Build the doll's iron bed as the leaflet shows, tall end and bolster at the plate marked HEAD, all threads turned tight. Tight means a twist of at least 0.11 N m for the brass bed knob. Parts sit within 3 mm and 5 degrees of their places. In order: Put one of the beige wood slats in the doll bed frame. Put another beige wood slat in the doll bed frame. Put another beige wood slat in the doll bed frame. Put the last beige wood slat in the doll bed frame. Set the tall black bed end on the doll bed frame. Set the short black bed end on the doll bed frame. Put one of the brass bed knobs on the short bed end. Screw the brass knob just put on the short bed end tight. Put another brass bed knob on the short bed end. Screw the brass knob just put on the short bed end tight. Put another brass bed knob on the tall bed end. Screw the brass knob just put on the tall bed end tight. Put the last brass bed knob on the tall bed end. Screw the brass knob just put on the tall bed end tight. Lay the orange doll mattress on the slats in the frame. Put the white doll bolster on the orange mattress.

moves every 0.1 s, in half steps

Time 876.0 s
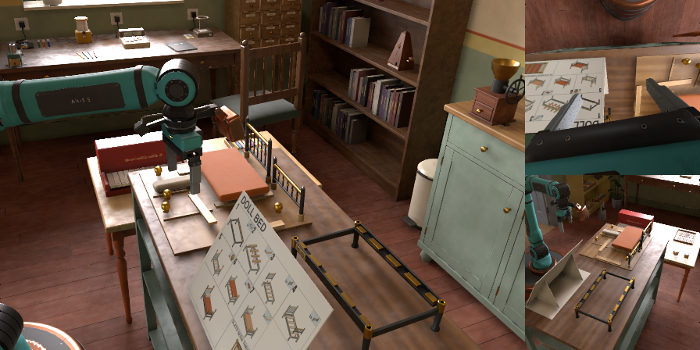C530 R458650497500600500445500583110

R497498500
B501497500
B503490500
B506479500
B510469500
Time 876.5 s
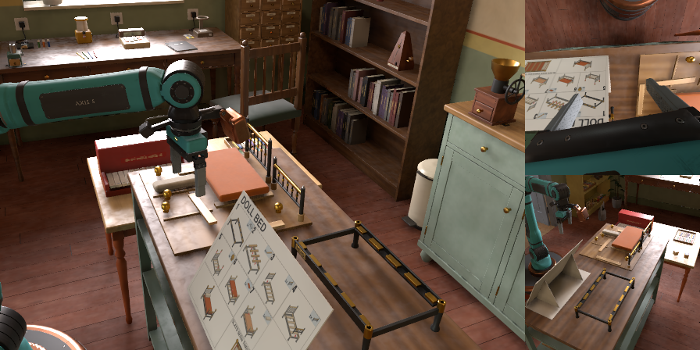C530 R463650494500600500445500583110

B513459501
B515452501
B517445500
B519440500
B520437501
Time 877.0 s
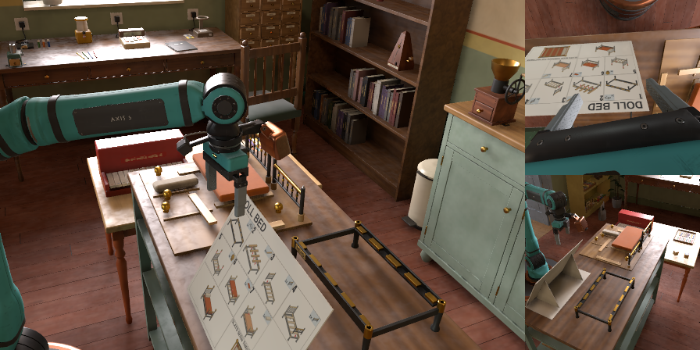C530 R487650475500600500445500583110

B520436501
B519437500
B519439500
B518443501
B516449501
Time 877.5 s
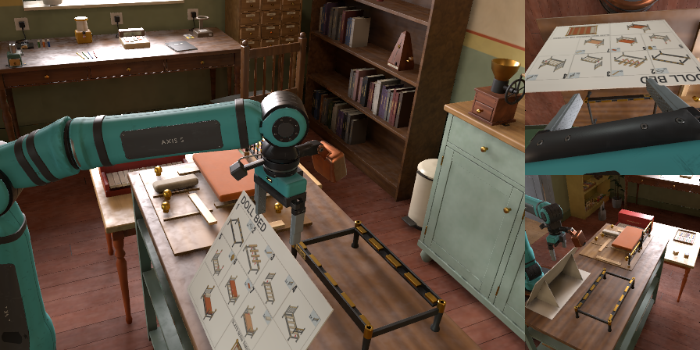C530 R511650455500600500444500583110

B513457500
B511465500
B508474500
B505485500
hold
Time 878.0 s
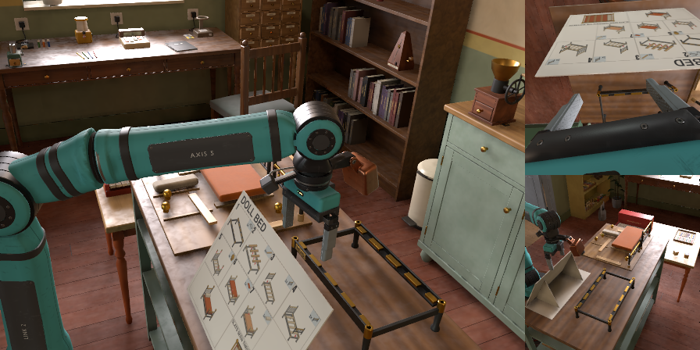C530 R525650444500600500444500583110

hold
hold
hold
hold
hold
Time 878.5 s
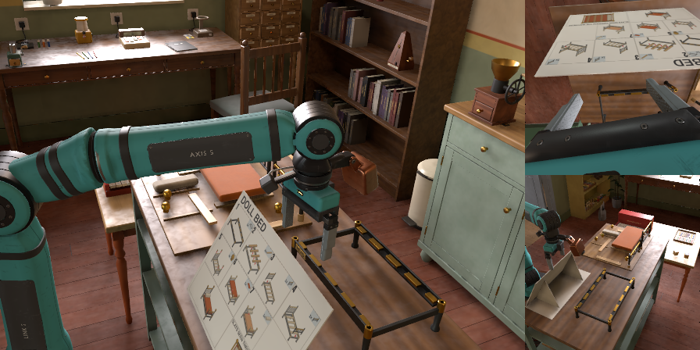C530 R525650444500600500444500583110

R495486507
R492476515500500497500
R481472545501502492500
R470474573501504486460
R462484592503504482460
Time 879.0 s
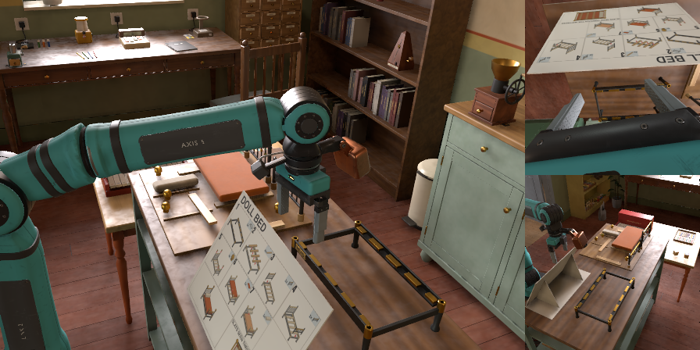C530 R522646451504600500445502584105

R462496595503504482460
R465506589504504483460
R469508584506504485470
R465514592507504484500
R460520604507506484500
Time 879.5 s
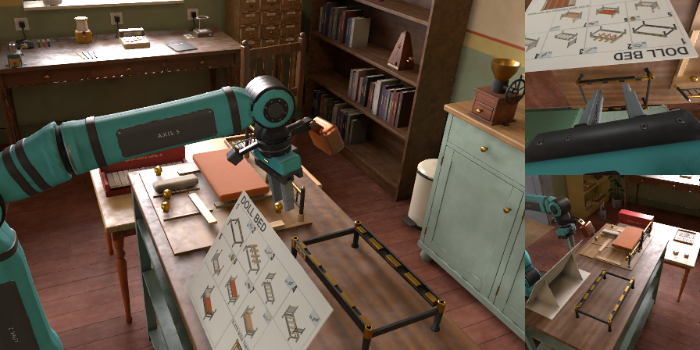C530 R515647472517599503449506586035

R455530614507506484500
R455536617508506485500
R453540615508504488500
R453546615509504489500
R455552611509504492500
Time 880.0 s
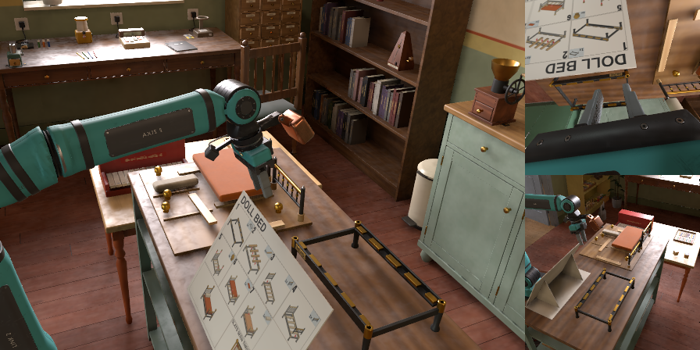C530 R505656498528596506453508588035

R455556608508504494500
R456558606507504496500
R457560601509504498500
R463554586
R470550573506502500500
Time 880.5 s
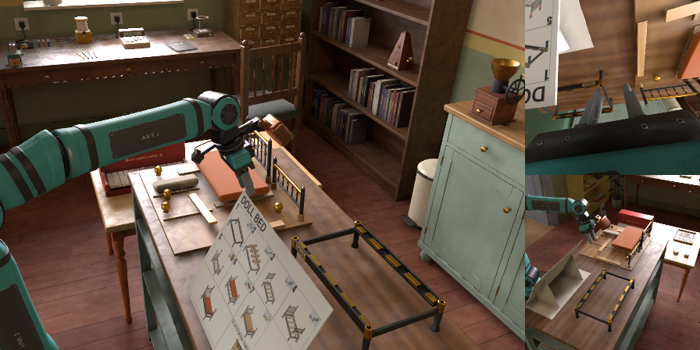C530 R494670523532594511457504590035

R474556569506502500500
R475568573
R478582576504502502500
R484596574504502502500
R496608566504502502500
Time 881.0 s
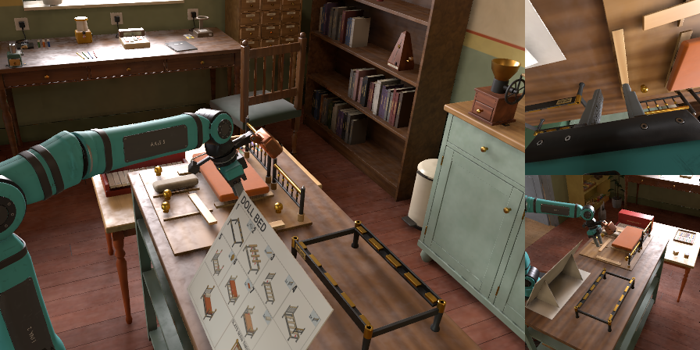C530 R490686538531594512458502591035

R507612555503502500500
R516610541503502500500
R520602530
R517578517
R513552510
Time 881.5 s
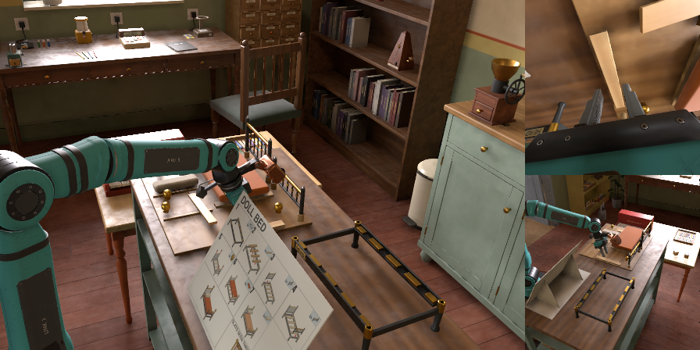C530 R493710548531594513460500591035

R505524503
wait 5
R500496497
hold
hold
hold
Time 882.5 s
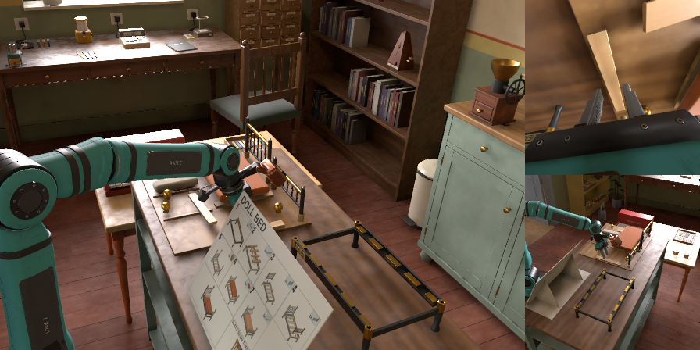C530 R494713548531594514459500591035

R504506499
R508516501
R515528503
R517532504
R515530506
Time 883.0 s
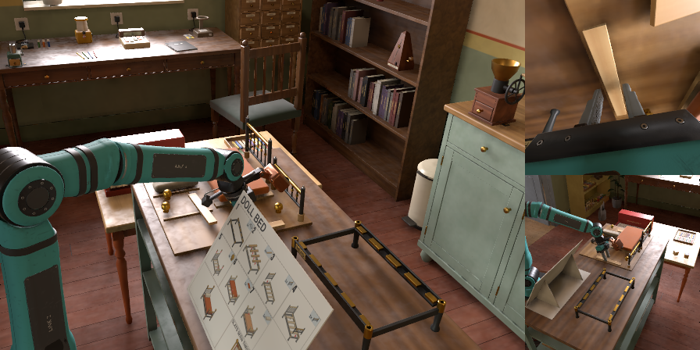C530 R497719549531594514459500591035

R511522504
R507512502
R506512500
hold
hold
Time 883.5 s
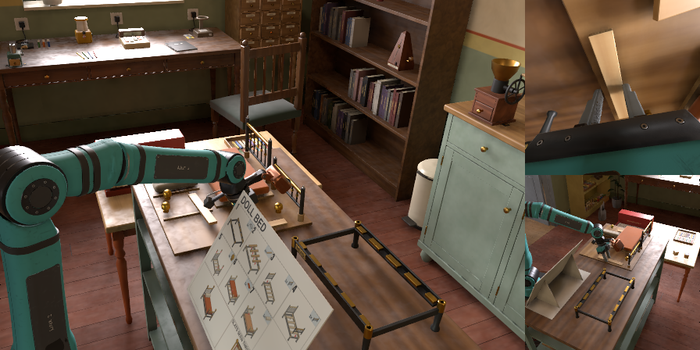C530 R498720550531594514459499591035

R497500497
R489486493
R479466491
R474448491
R486460499
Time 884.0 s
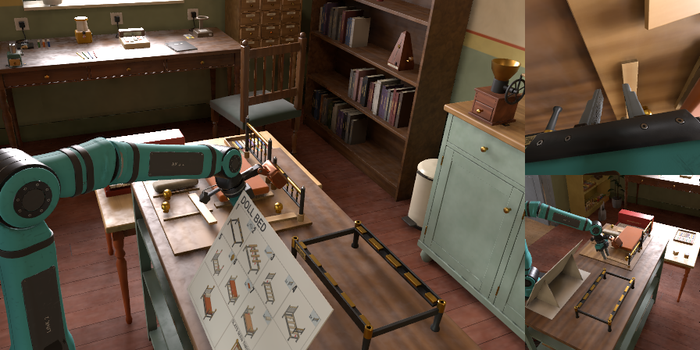C530 R495714549531594514459500591035

R502484509
R510500512
hold
hold
hold
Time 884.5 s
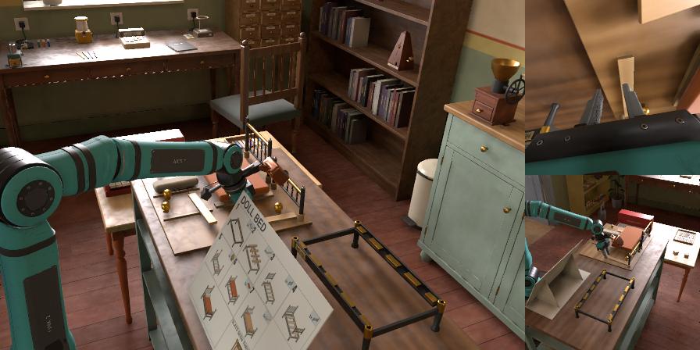C530 R496713551531594514459500591035

hold
R498494504500502500500
R499490511500504500500
R502490527500506500500
R504494539502508499500
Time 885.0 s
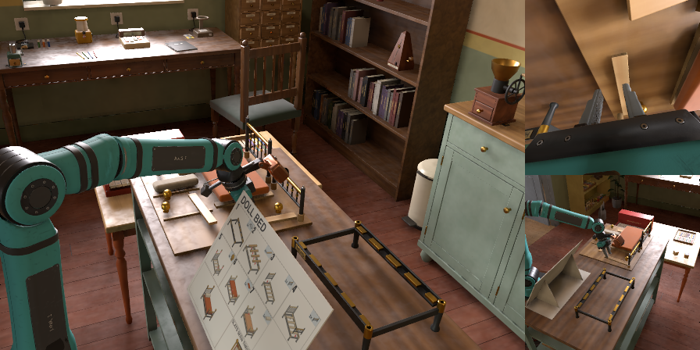C530 R496712554531594513462500592035

R504502539502508499500
R505506527
hold
R501498504500502500500
R499498498
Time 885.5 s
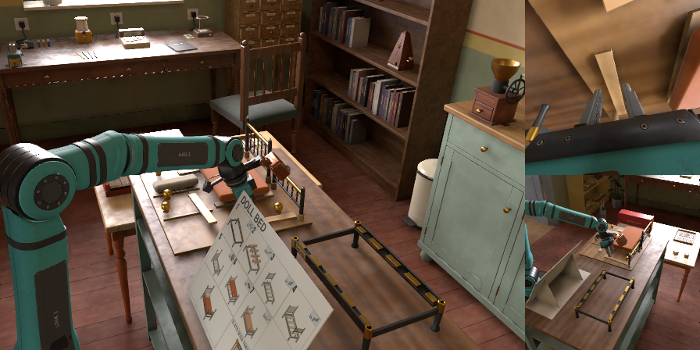C530 R497713559532594512465500594035

R499498498
hold
R502498499
R506506500
R511516501
R517528504
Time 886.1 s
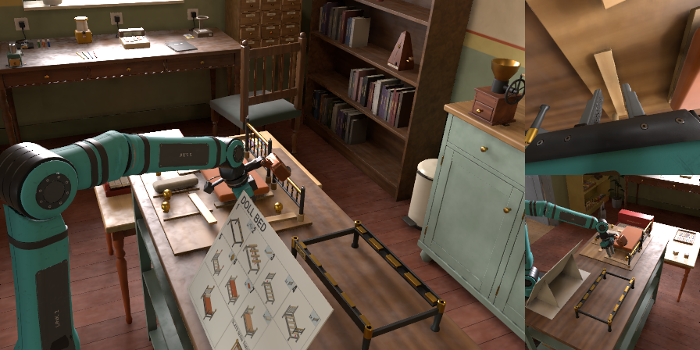C530 R498715559532594512465500594035

R521534506
R521532506
R515524503
R508512501
hold
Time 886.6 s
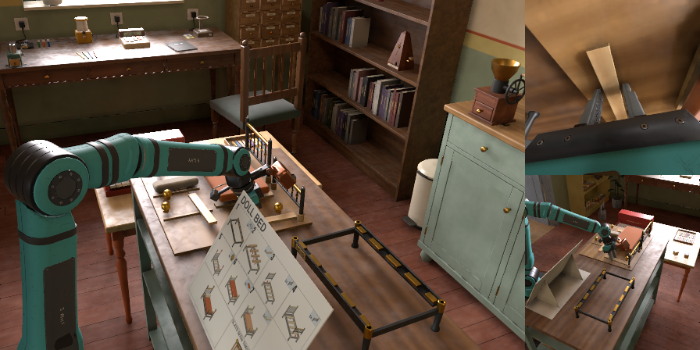C530 R502721561532594512465500594035

hold
hold
R499498498500500500465
hold
hold
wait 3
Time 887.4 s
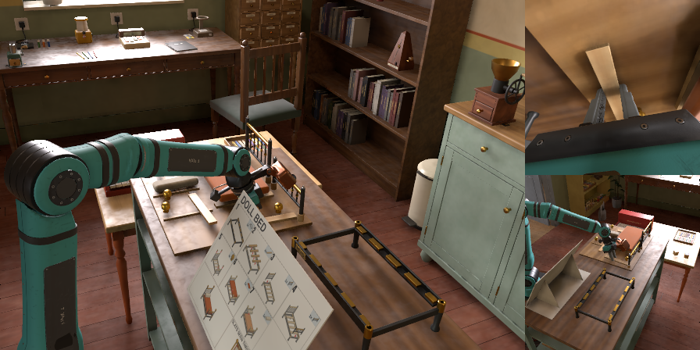C530 R502721561532594512465500594025

R499484498
R497468497
R491438492
R483412486
R476392478
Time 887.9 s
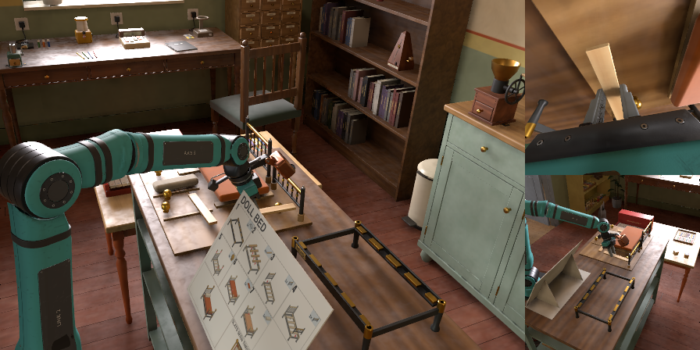C530 R500712560532594512465500594025

R475380474
R482378466
R492378457499500498500
R508388441497498500500
R523400428496498498500
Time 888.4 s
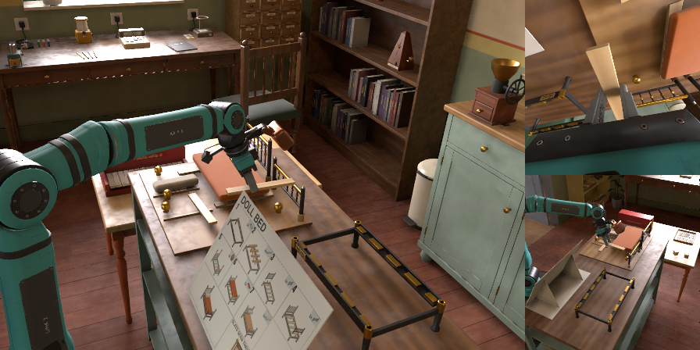C530 R498683550532594511465501594025

R539422420494498500500
R551442418494498500500
R553464424494498500500
R554478431
R559486427495500497500
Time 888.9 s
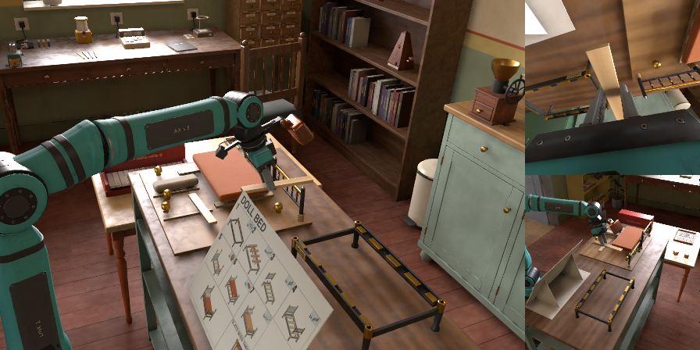C530 R510673533532594509463504593025

R568490416493498498500
R576494404493498498500
R581498400493498498500
R582504399493498498500
R581508400493498498500
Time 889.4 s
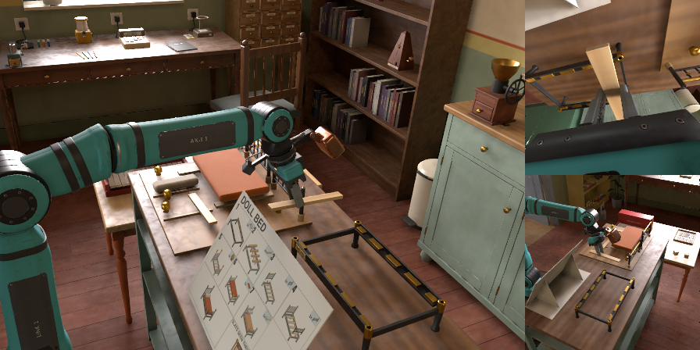C530 R528673511533594505462509592025

R581512400493498498500
R581516400493498498500
R581522400493498498500
R578526403493498498500
R574528408493498498500
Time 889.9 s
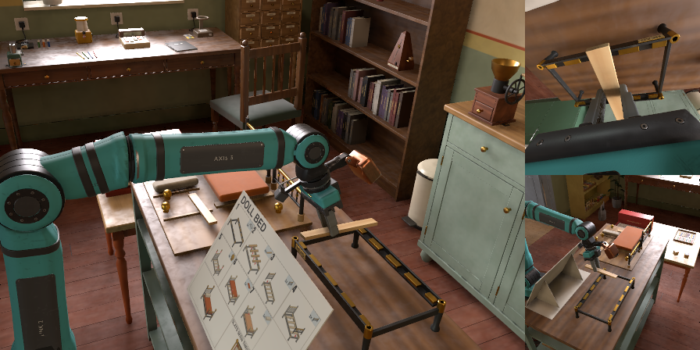C530 R545677491533594501460513591025

R570530415493498498500
R560530428
R551528436496500498500
R554532434495500497500
R562540424493498498500
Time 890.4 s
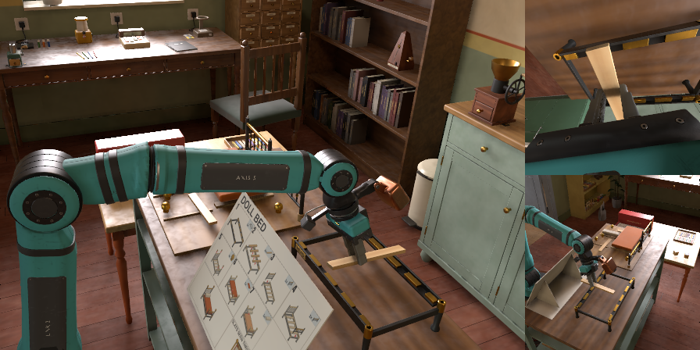C530 R560685474534594498459517590025

R567548425
R561554433496498498500
R542546454
R523536475496500498500
R508518491
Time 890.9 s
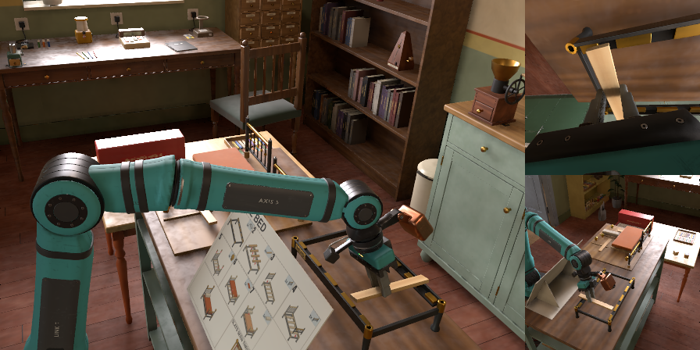C530 R572696461535594495458520589025

hold
hold
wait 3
R497496503
hold
R497496503
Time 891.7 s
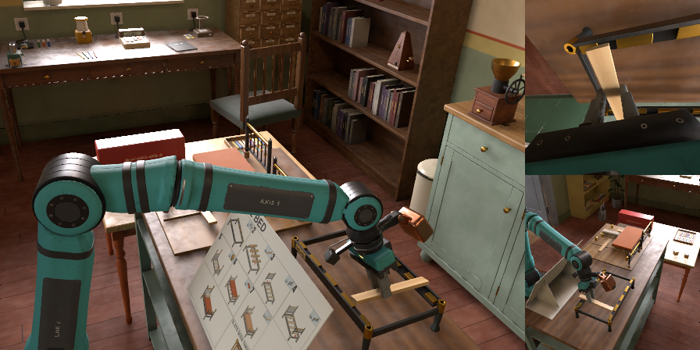C530 R573697461535594495459520589025

hold
hold
R498504501
R498510501
R501518502
R504520502
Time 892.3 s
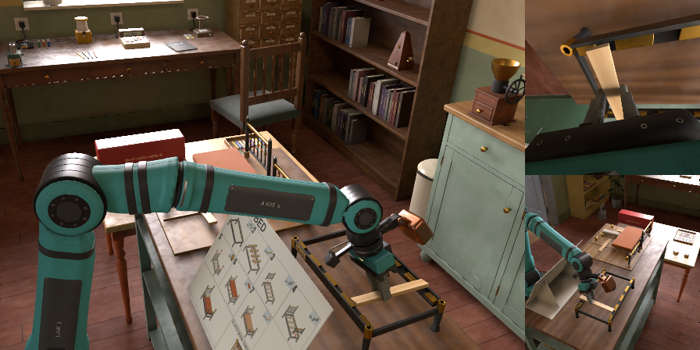C530 R573699462535594495459520589025

R507516502
R505512503
R503510503503500495500
R500512503505500490500
R495508504
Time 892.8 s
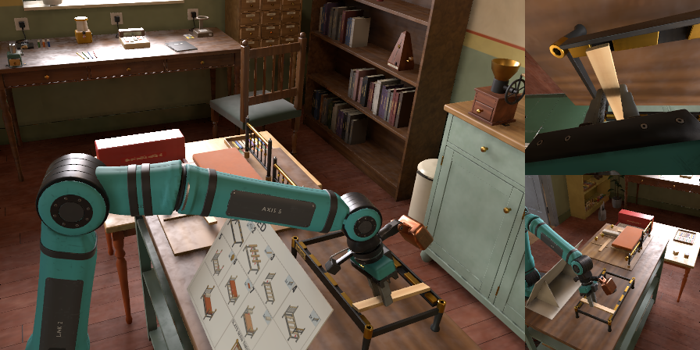C530 R574704462538593497459520589025

R494504505503500495500
R497504505513500502500
R497506503521500509500
R497508500527500514500
R497506500526500512500
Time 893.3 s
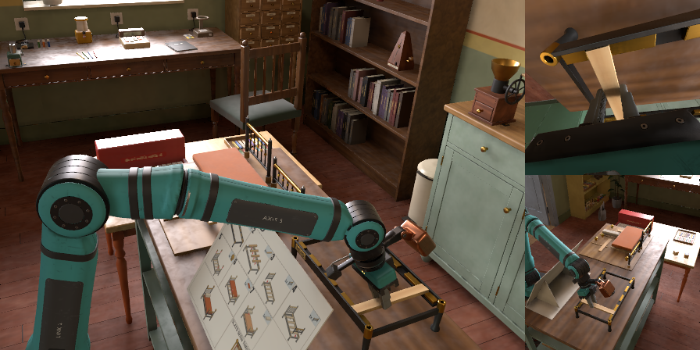C530 R574705462534594507459508591025

R497502500518500506500
hold
hold
hold
R497498500500500500510
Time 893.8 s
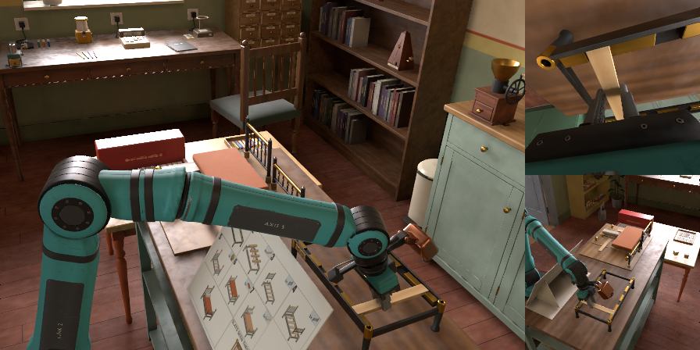C530 R574706462532594514459500591025

hold
hold
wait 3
R493484498
R489472499
R480456504500496500500
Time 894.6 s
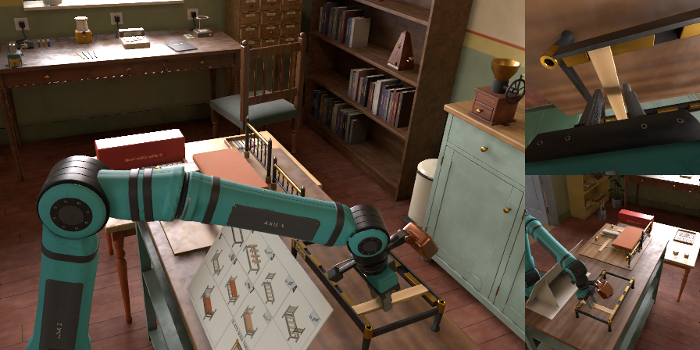C530 R573704462531594514459500591035

R469452516500492500500
R456456545498484501500
R444468576498476501500
R438482600498468501500
R435490610500464503500
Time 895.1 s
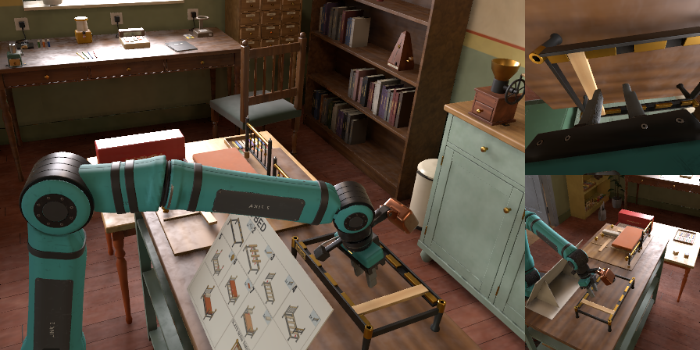C530 R563696474529594517446501584035

R435496612500464503500
R436500614501464502500
R434502614501464502500
R432502612500462503500
R430502609500462503500
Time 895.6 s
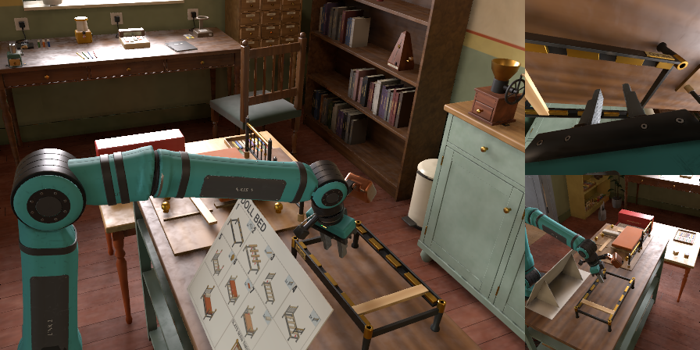C530 R549697499521595524424501565035

R428504608500462503500
R423504604501462502500
R419502602500462503500
R412502598500462503500
R410502595498462501500
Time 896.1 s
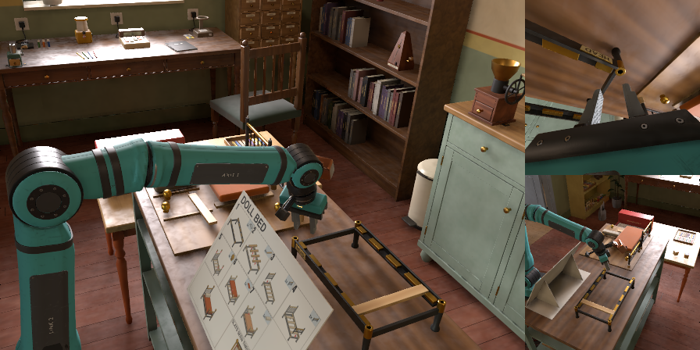C530 R531698523512595527408500540035

R406504590500462500500
R403502587500462500500
R399504582500462503500
R397504579500462503500
R394504573500462503500
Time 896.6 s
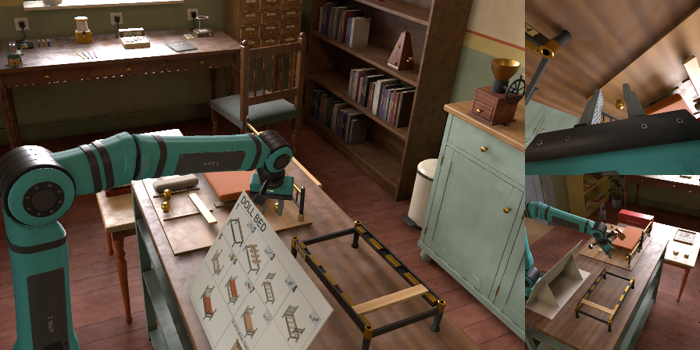C530 R509699542503596528401500511035

R392502570498462501500
R389502567498462501500
R388504563498464501500
R387506561500464503500
R388510560500464503500
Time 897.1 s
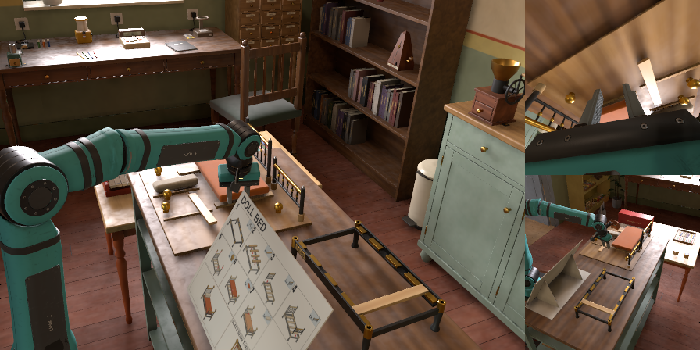C530 R484700557495596526402500482035

R391518563500466503500
R397526564500468500500
R408540559500472500500
R425548553500478500500
R451546538
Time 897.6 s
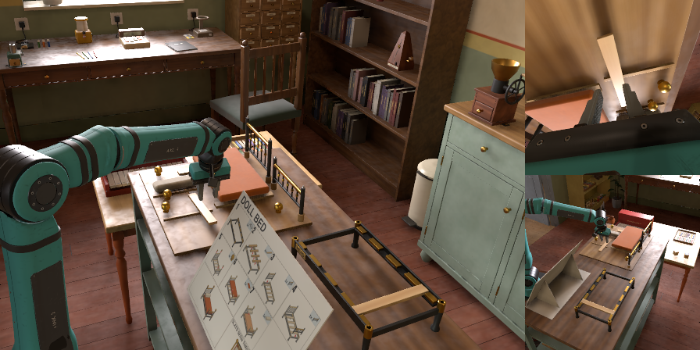C530 R462707571489597524409500459035

R472536526501494502500
R488518510
hold
R499500498
hold
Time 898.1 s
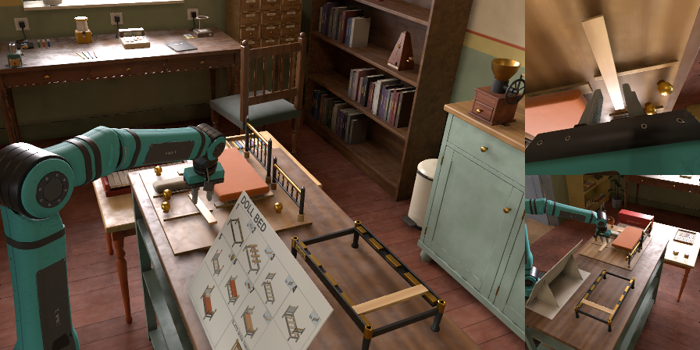C530 R458712575488596524410500456035

hold
R500498497
hold
R503498495
hold
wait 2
